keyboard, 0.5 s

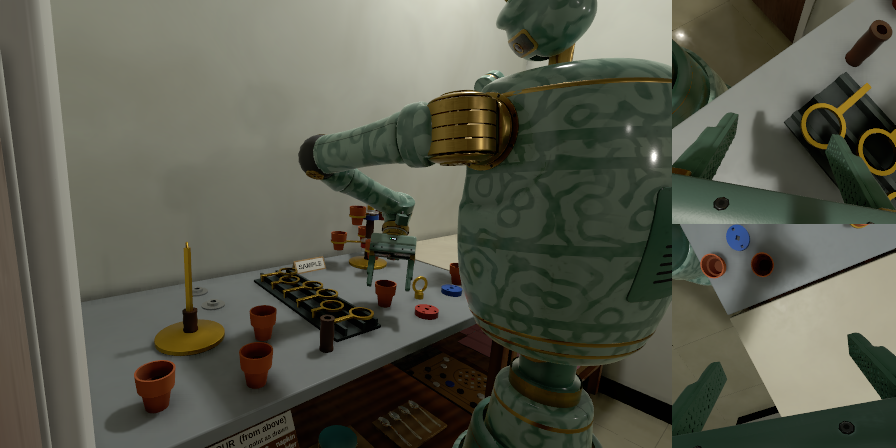R 466 -2 1202, 0 100 1, -50 -1 87, 110. L 138 309 843, -15 79 -59, -97 0 25, 80. Base. Camera 408, 1 20 98, 100 -4 0

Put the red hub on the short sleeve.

L> d97 f35 w35 i2 q19
